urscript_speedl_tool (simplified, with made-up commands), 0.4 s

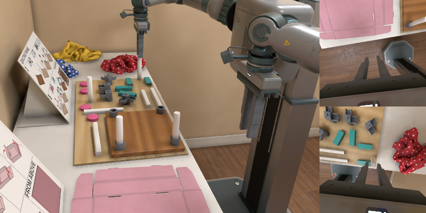R -80 491 1558, 0 100 0, -20 0 98, 32. L 247 419 724, 0 100 0, -20 0 98, 31. Base. Camera 640, 2 45 89, 100 -4 0

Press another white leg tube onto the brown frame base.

right: speedl(in_tool([-0.001, 0.000, 0.072, 0.00, 0.00, 0.00]), a=5)
right: rq_move(192)
left: speedl(in_tool([0.000, 0.000, 0.000, 0.00, 0.00, 0.00]), a=5)
left: rq_move(194)
set_base([0.000, 0.000, 0.000])
